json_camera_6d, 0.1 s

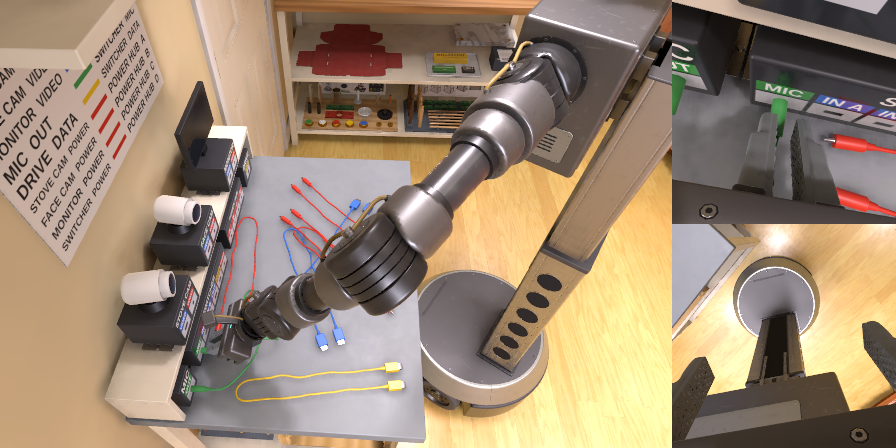R 348 -552 967, 1 63 78, 60 -63 50, 110. L -252 251 932, -66 44 60, 5 -78 63, 12. Base. Camera 924, -1 -63 -78
{"right": {"position": [0.348, -0.552, 0.967], "rotation": [-0.800, -0.460, 0.385, 0.600, -0.628, 0.496], "gripper": 0.110}, "left": {"position": [-0.252, 0.251, 0.932], "rotation": [-0.748, -0.448, -0.490, 0.053, -0.776, 0.629], "gripper": 0.012}, "base": [0.000, 0.000, 0.000]}

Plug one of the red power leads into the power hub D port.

{"right": {"position": [0.349, -0.552, 0.967], "rotation": [-0.800, -0.460, 0.385, 0.600, -0.627, 0.497], "gripper": 0.110}, "left": {"position": [-0.235, 0.215, 0.938], "rotation": [-0.748, -0.448, -0.489, 0.054, -0.776, 0.628], "gripper": 0.008}, "base": [0.000, 0.000, 0.000]}
